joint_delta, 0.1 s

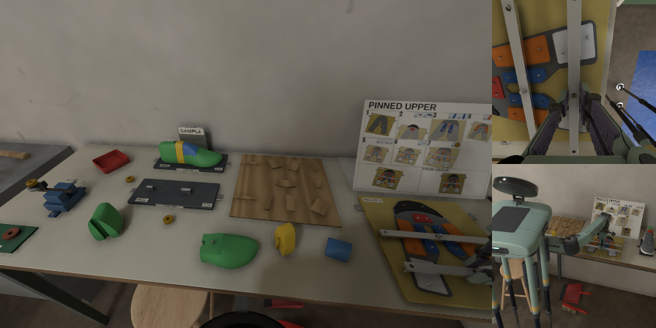R joints 119 104 -84 92 -76 95 72, 391 -511 55, 0 0 -100, -99 14 0, 18. Torso joints 570. Base. Camera 242 -4 490, 77 -3 -63, -4 -100 0

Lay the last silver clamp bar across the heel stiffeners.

R500499499501499498500482 B500500500
